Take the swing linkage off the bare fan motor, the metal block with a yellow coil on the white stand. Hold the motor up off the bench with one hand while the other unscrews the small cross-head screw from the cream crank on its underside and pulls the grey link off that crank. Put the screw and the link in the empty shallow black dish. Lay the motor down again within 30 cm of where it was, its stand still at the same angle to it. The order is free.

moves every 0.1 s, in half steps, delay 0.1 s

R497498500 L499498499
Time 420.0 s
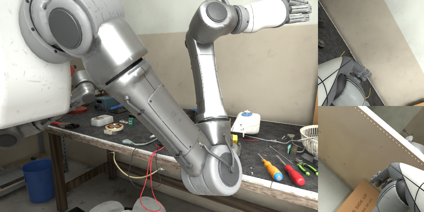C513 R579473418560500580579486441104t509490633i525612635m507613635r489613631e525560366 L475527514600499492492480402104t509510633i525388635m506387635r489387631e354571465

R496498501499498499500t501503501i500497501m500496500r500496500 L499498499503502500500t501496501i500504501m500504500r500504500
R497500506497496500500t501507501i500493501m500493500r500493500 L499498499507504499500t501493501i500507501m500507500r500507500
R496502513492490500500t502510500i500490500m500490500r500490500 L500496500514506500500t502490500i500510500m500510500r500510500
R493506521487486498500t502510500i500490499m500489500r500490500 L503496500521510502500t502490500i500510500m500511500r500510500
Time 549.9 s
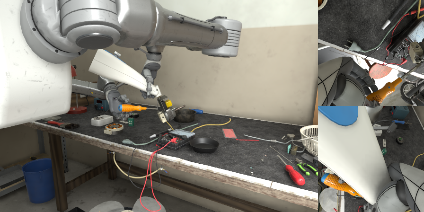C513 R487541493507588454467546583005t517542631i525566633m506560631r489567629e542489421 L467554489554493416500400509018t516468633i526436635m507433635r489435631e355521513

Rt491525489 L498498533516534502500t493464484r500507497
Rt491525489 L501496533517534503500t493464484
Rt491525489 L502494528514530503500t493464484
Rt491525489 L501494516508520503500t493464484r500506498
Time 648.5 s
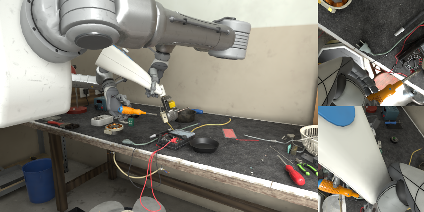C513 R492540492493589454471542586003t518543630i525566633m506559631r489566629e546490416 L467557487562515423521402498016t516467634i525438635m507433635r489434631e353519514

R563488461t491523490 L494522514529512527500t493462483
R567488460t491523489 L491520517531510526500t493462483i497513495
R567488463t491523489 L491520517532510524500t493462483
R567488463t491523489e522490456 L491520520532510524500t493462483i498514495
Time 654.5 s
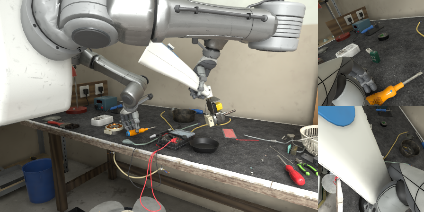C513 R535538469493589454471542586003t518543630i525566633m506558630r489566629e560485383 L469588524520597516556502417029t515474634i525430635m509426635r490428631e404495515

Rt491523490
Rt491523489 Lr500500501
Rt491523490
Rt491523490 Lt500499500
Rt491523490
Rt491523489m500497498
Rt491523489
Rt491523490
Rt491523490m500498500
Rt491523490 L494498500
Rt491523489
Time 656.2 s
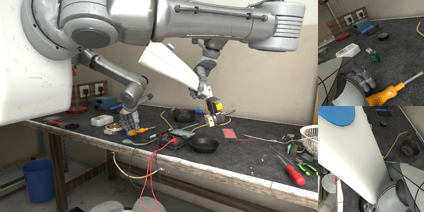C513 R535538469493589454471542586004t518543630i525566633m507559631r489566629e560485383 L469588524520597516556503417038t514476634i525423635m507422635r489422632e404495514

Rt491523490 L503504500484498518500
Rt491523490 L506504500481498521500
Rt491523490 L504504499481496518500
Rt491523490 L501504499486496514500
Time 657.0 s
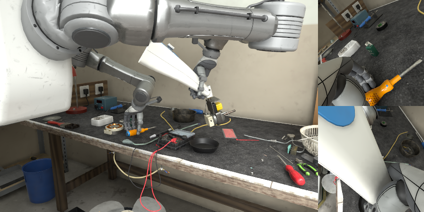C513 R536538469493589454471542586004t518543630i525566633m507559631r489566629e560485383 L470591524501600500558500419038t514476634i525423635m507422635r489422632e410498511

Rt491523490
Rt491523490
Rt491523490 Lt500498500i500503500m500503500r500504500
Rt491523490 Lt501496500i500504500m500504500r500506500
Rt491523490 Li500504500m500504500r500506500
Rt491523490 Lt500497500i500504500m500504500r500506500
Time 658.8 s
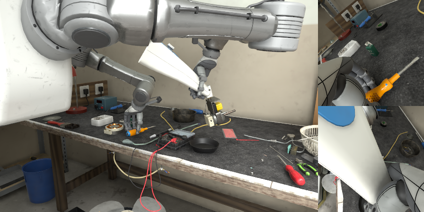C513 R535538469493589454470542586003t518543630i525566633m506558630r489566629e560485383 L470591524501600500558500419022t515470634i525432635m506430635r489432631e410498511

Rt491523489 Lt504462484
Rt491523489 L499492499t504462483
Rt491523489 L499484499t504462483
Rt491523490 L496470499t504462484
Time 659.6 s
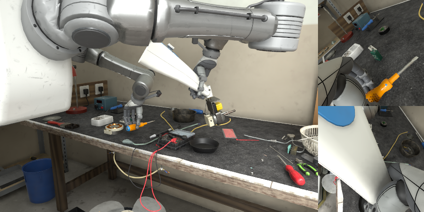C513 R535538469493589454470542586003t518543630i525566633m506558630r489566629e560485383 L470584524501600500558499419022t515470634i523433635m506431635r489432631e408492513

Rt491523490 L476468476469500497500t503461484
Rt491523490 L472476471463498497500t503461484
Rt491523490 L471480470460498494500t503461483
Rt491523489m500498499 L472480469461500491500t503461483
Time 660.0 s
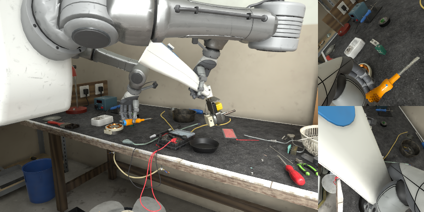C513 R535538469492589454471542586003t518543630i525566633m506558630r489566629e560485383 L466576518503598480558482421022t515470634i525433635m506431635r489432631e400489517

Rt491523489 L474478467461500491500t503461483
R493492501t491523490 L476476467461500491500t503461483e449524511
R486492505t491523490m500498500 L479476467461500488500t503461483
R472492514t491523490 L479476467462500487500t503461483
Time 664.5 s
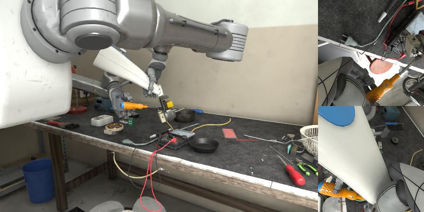C513 R489540493493589454471542586004t518543630i525566633m507559631r489566629e544491417 L470551486550490414502401513022t515470634i525433635m507431635r489432631e360513517

Rt491523490 L497498497t501462484
Rt491523490 Lt501462484
Rt491523490 Lt501462484
Rt491523490 Lt501462484
Rt491523490 L500500494t500462484
Rt491523490 L500504492t500462484
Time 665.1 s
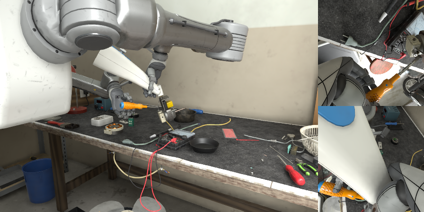C513 R489540493493589454471542586004t518543630i525566633m507559631r489566629e544491417 L470551486550490414502401512022t515470634i525433635m507431635r489432631e360511518

Rt491523490 L500506492499498499500t500462484
Rt491523490 L502504493t500462484
Rt491523490 L501502496t500462484
Rt491523490 L501502499t500462484
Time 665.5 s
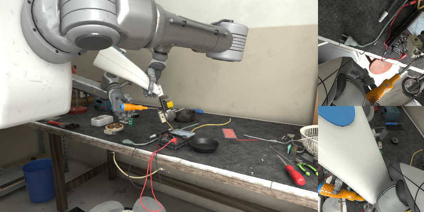C513 R489540493493589454471542586004t518543630i525566633m507559631r489566629e544491417 L470552485551490415502401513022t515470634i525433635m507431635r489432631e360512517

Rt491523490 Lt500462484
Rt491523490 L499500499t500462484
Rt491523490 Lt500462484
Rt491523490 L497498500t500462484
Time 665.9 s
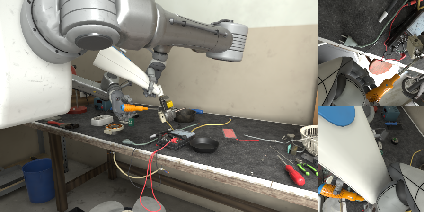C513 R489540493493589454471542586004t518543630i525566633m507559631r489566629e544491417 L470553485551490415502401513022t515470634i525433635m507431635r489432631e360512517

Rt491523490 Lt500462484
Rt491523490 L497498500t500462484
Rt491523490 Lt500462484
Rt491523490 Lt500462484
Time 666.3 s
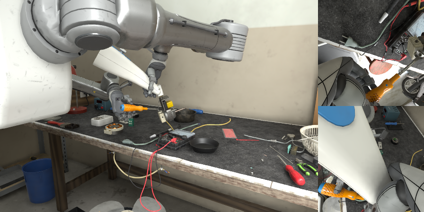C513 R489540493493589454471542586004t518543630i525566633m507559631r489566629e544491417 L470553486551490415502401513022t515470634i525433635m507431635r489432631e360512517

Rt491523490 Lt500462484
Rt491523490 L501498496t500462484
Rt491523490 L503500494t500462484
Rt491523490 L503502494t500462484
Rt491523490 L501502496t500462484
Rt491523490 Lt500462484
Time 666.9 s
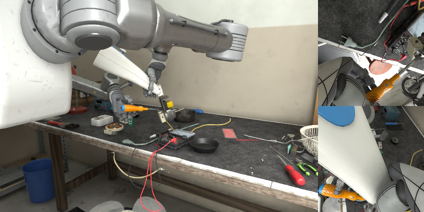C513 R489540493493589454471542586004t518543630i525566633m507559631r489566629e544491417 L471554486551490415501401513022t515470634i525433635m507431635r489432631e360513517

Rt491523490 Lt500462484
Rt491523490m499497499 L499498496t500462484
Rt491523490 Lt500462484
Rt491523490 L497496497t500462484
Rt491524489m500497498 L496494501t500462484
Rt491524489 L493490501t500462484
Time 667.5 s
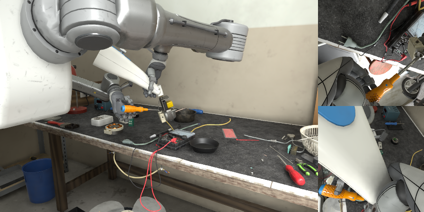C513 R489540493493589454471542586004t518543630i525566633m506558631r489566629e544491417 L471554486551490415502401513022t515470634i525433635m507431635r489432631e360513517

Rt491523490 L494488500t500462484
Rt491523489m500498499 L497486494t500462484
Rt491523490 L502488490t500462484
Rt491523490 L502492490t500462484
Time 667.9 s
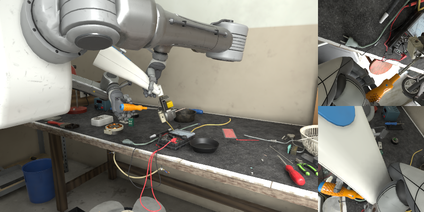C513 R489540493493589454471542586003t518543630i525566633m506558630r489566629e544491417 L470552486551490415502401513022t515470634i525433635m507431635r489432631e359512517

Rt491523490 L503496492t500462484
Rt491523490m500498500 L502496493t500462484
Rt491523490 Lt500462484
Rt491524489 Lt500462484
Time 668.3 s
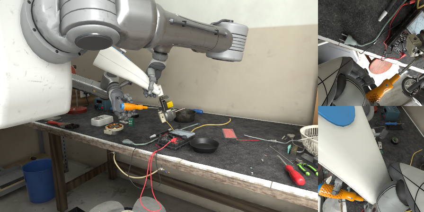C513 R489540493493589454471542586003t518543630i525566633m506558630r489566629e544491417 L470552485551490415502401513022t515470634i525433635m507431635r489432631e360512517

Rt491524490 Lt500462484
Rt491523490 Lt500462484
Rt491523490 L500500497t500462484
Rt491524489 L501502499499502501500t500462484
Rt491523489 L501504499t499462484
Rt491523489 L501504499t499462484
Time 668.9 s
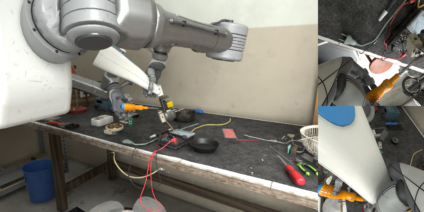C513 R489540493493589454471542586004t518543630i525566633m507559631r489566629e544491417 L470552485551489414502401513022t515470634i525433635m507431635r489432631e360512517

Rt491523489 L501502499t499462484
Rt491523490 L499500499t499462484
Rt491523490 L499498499t499462484
Rt491523490 L497498500t499462484
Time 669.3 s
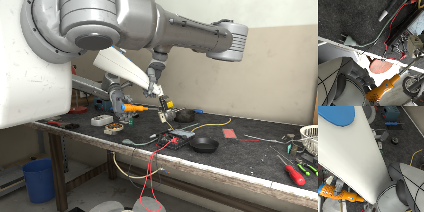C513 R489540493493589454471542586004t518543630i525566633m507559631r489566629e544491417 L471553485550489414502401514022t515470634i525433635m507431635r489432631e361513517

Rt491523489m500497498 Lt499462484
Rt491523489 Lt499462484
Rt491523490 L499498499t499462484
Rt491523490m499498500 Lt499462484
Rt491523490 L500500497t499462484
Rt491523489 L501500496t499462484
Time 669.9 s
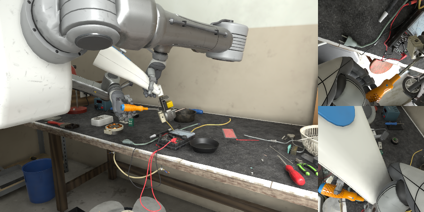C513 R489540493493589454471542586003t518543630i525566633m506558631r489566629e544491417 L471553486550489414502401514022t515470634i525433635m507431635r489432631e361513517

Rt491523489m500497498 L501500496t499462484
Rt491523490 L501502496t499462484
Rt491523489 Lt499462484
Rt491523489m500498499 Lt499462484
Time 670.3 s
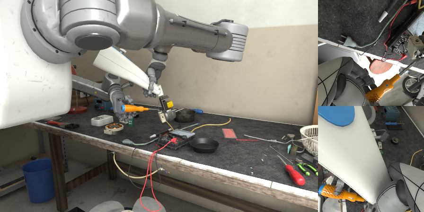C513 R489540493493589454471542586003t518543630i525566633m506558630r489566629e544491417 L471554485550489414502401514022t515470634i525433635m507431635r489432631e361513517

Rt491523489 Lt499462484
Rt491523490 Lt499462484
Rt491523490 Lt499462484
Rt491523490 L503498492497494500500t499462484
Rt491523489 L506498483494484500500t499462484
Rt491523489 L510498473493474498500t499462484i497519493
R499490499t491523490 L513496470490470498500t499462484e470518490
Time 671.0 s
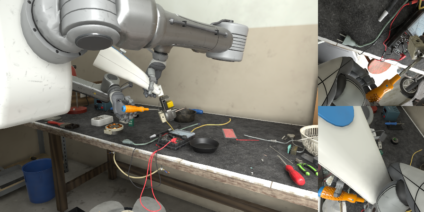C513 R489540493493589454471542586003t518543630i525566633m506558630r489566629e544491417 L472554484554488417501401515022t515470634i525433635m507431635r489432631e360515516

Rt491523490 L516494468487466498500t499462484e472522488
Rt491523490 L519494468486464497500t499462484e475526486
Rt491524489 L522494468486462497500t499461483e478532483
Rt491524489m500498500 L524492468486462497500t499461483e485530484
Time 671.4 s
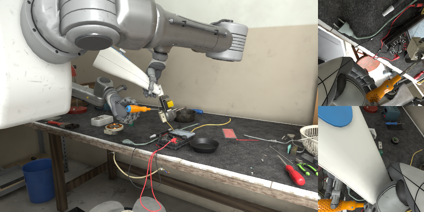C513 R489540493493589454470542586003t518543630i525565633m506558630r489566629e544491417 L476553479572481433495403522022t515471634i525434635m507431634r489432631e353519514

Rt491524489 L526490469486462497500t499461483i497518493
Rt491523489 L529488472487462496500t499461483
Rt491523490 L529490475487462496500t499461483
Rt491524489 L530490476486464497500t499461483
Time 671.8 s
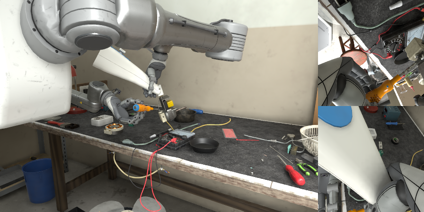C513 R489540493493589454470542586004t518543630i525565633m507559631r489566629e544491418 L482551475586473457485405528022t515471634i524434635m507431634r489432631e350524511

Rt491524489 L533488479486464497500t499461483
Rt491524489 L533488482487466498500t499461483r500504499
Rt491524489m500497498 L533488485487466498500t499461483
Rt491523489 L531486486489466497500t499461483
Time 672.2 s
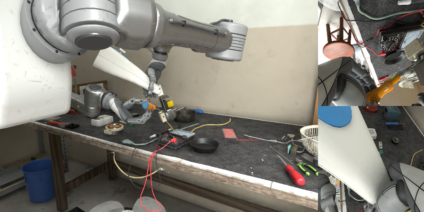C513 R489540493493589454470542586004t518543630i525565633m507559631r489566629e544491418 L488550472593469479476408531022t515471634i524434635m507431634r489432630e355525511

Rt491523490 L531486489487466496500t499461483
Rt491523489m499498499 L534486492486464497500t499461483
Rt491524490 L534486495486464497500t499461483
Rt491523489 L533486496489466497500t499461483
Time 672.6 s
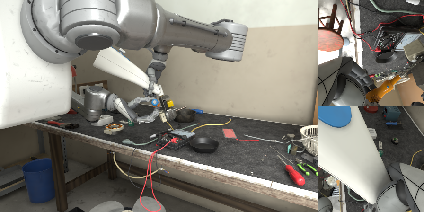C513 R489540493493589454470542586003t518543630i526565633m507558630r489566629e544491418 L496547472594466508465412532022t515471634i524434635m507431634r489432630e367524513

Rt491523489 L530488499489468497500t499461483
Rt491524489m500497499 L525488500489472497500t499461483
Rt491523489 L516492499493482498500t498461483
Rt491523489 Lt498461483
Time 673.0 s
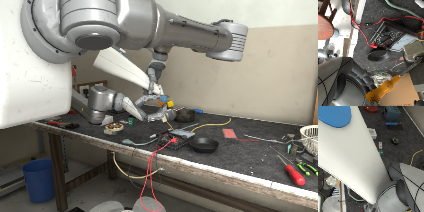C513 R489540493493589454470542586003t518543630i525565633m506559630r489566629e544491418 L502545473589466531457415530022t515471634i524434635m507432634r489432630e378529510

Rt491523489 L499498499499498499500t498461483
Rt491523489 L499496499t498461483
Rt491523490 Lt498461483
Rt491523490 L496498499500504500500t498461483i499517493
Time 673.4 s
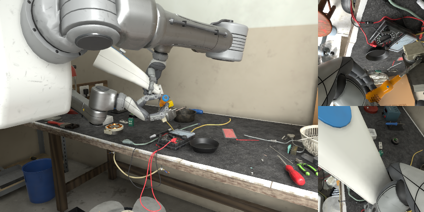C513 R489540493493589454470542586003t518543630i525565633m506559630r489566629e544491418 L502545473588466534456415529022t515471634i524434635m507432634r489432630e379530509

Rt491523489 L487500496503512500500t498461483
Rt491523489 L482498496506516500500t498461483
Rt491523489 L480496497506516500500t498461483
Rt491523489m500498499 L483492497504512501500t498461483
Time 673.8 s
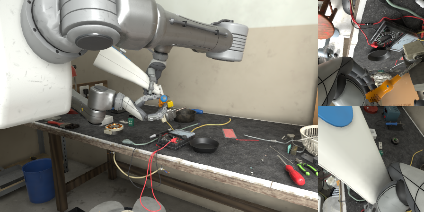C513 R489540493493589454470542586003t518543630i525565633m506559630r489566629e544491418 L501545472590466528458414530022t515471634i525434635m507431634r489432631e376528510

Rt491523489 L486488497503508500500t498461483i497518493
Rt491523489 L483490497504512501500t498461483r500505499
Rt491523489 L476494495507522502500t498461483
Rt491523490 L467500498510530502500t498461483
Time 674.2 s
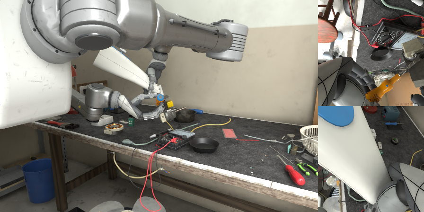C513 R489540493493589454470542586003t518543630i525565633m507558630r489566629e544491417 L498544472592466519461413531022t515471634i525434635m507431634r489432631e372524512

Rt491523490 L465504501513534502500t498461483r500506498
Rt491523490 L463508505514536503500t498461483
Rt491523489 L465510507514536503500t498461483
Rt491523489 L466510508511536503500t498461483
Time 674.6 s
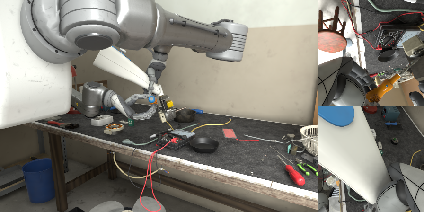C513 R489540493493589454471542586003t518543630i525565633m507558630r489566629e544491417 L491545471594467496470410532022t515471634i525434635m507431634r489432631e361520514

Rt491523489 L467508512511536503500t498461483
Rt491523490 L467508515514536503500t498461483
Rt491523490 L469506517514536503500t498461483
Rt491523490 L470506518513536502500t498461483
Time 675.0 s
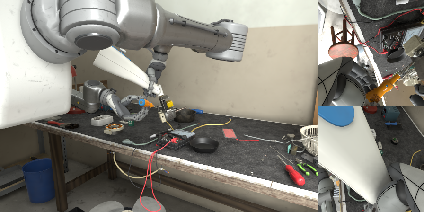C513 R489540493493589454471542586003t518543630i525566633m507558630r489566629e544491417 L484547473591471469481407531022t515471634i525434635m507431634r489432631e351522512

Rt491523489 L471506519513536502500t497461483
Rt491523489 L473504521513536502500t497461483
Rt491523490 L476502524513536504500t497461483
Rt491523490 L478502524513536504500t497461483
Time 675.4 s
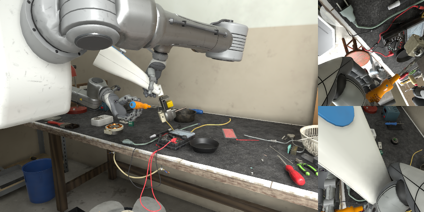C513 R489540493493589454471542586003t518543630i525565633m507558630r489566629e544491417 L478549476580476445490404526022t515471634i525434635m507431634r489432631e349521512

Rt491523490 L480502525513536502500t497461483
Rt491523489 L481502527513536502500t497461483
Rt491523489 L484502529514536503500t497461483
Rt491523490 L487500530514536503500t497461483
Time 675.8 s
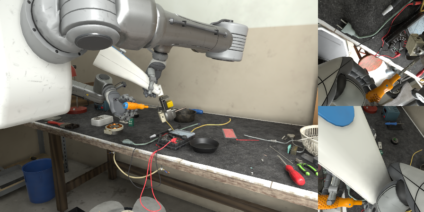C513 R489540493493589454471542586003t518543630i525566633m507558630r489566629e544491417 L473550480566482427497402521022t515471634i525434635m507431634r489432631e353516515

Rt491523490 L490500530513536504500t497461483e559472515
Rt491523490 L493500530513536504500t497461483e563472514
Rt491523490 L495498530513536502500t497461483e569474511
Rt491523489 L495498530513534502500t497461483
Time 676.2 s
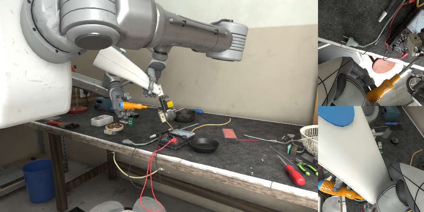C513 R489540493493589454471542586003t518543630i525566633m507558630r489566629e544491417 L469551487544492410504401511022t515471634i525434635m507431634r489432631e363511518

Rt491523489 L497498528511532503500t497461483
Rt491523490 L500498517508522503500t497461483
Rt491523490 Lt497461483m499511496
Rt491523490 L500498497503504500500t497461483
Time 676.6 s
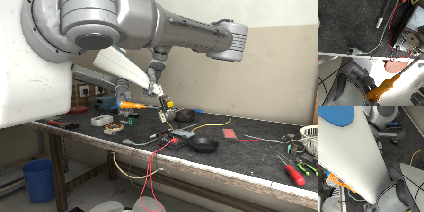C513 R489540493493589454471542586003t518543630i525565633m507558630r489566629e544491417 L467552493525498403507400503022t515471634i525434635m507431634r489432631e374506519

Rt491523490 Lt497461483
Rt491523490 Lt497461483
Rt491523489 Lt497461483
Rt491523489 L500498503503504500500t497461483
Rt491523490 L498500510504510501500t497461483
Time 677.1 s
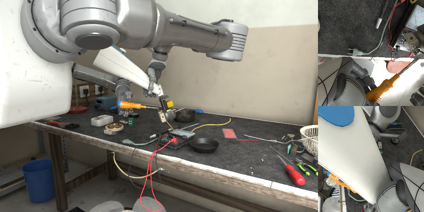C513 R489540493493589454471542586003t518543630i525565633m507558630r489566629e544491417 L467552493522500402507400502022t515471634i525433635m506431634r489432631e375506519

Rt491523490 L501500513504514501500t497461483
Rt491523490 L501500510504514501500t496461483
Rt491523490 L500500506t496461483
Rt491523490 L499502501501504501500t496461483
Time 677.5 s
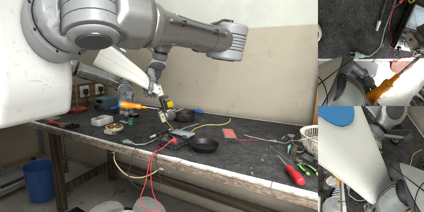C513 R489540493493589454471542586003t518543630i525566633m507558630r489566629e544491417 L467553496514503401508400499022t515471634i525433635m506431634r489432631e380505519

Rt491523490 L499502499t496461483i498517494
Rt491523490 L500500497t496461483
Rt491523490 L499500499t496461483
Rt491524489 L500498500t496461483
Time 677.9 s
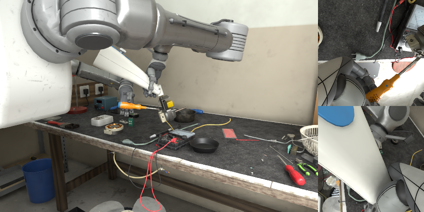C513 R489540493493589454471542586003t518543630i525566633m507558630r489566629e544491417 L467553496512503401509400498022t515471634i525434635m506431634r489432631e382505518

Rt491524489 Lt496461483
Rt491523490 L499496499t496461482
Rt491523490 L499498499t496461482
Rt491523490 Lt496461482
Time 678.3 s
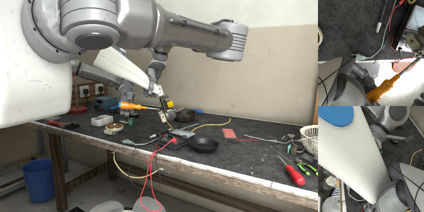C513 R489540493493589454471542586003t518543630i525566633m507558630r489566629e544491417 L467553497512503401509400498022t515471634i525433635m506431634r489432631e382505518

Rt491523489 L500500497t496461483
Rt491523489 L499500496t496461483
Rt491523490 L500502494t496461483m500511496
Rt491523490 Lt496461483
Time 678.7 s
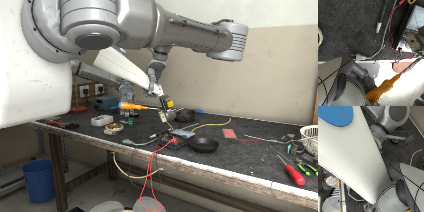C513 R489540493493589454471542586003t518543630i525565633m507558630r489566629e544491417 L468554497512503401508400498022t515471634i525434635m506431634r489432631e382505518

Rt491523490 L501502496t496461483
Rt491523489 L500500497t496461483
Rt491524489 Lt495461483
Rt491523490 Lt495461483
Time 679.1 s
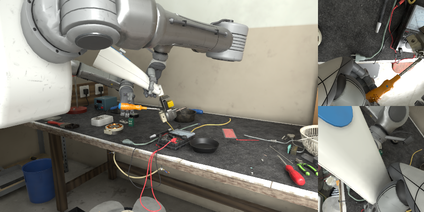C513 R489540493493589454471542586003t518543630i525565633m507558630r489566629e544491417 L468554496512503401508400498022t515471634i525434635m507431634r489432631e382506518

Rt491523490 Lt495461483
Rt491523490 L499496499t495461483
Rt491524489m500499500 L499494499t495461483
Rt491524489 L497492500t495461483
Rt491524489 L497492500t495461483
Rt491523489m500498499 Lt495461483
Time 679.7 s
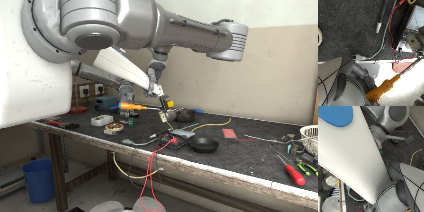C513 R489540493493589454471542586004t518543630i525566633m507559631r489566629e544491417 L468554497512503401508400498022t515471634i525434635m507431635r489432631e382505518

Rt491523489 L499496499t495461483
Rt491523489 Lt495461483
Rt491523489 Lt495461483
Rt491523489 L500498497t495461483
Rt491523489 L501500496t495461483
Rt491523490 L502502493t495461483
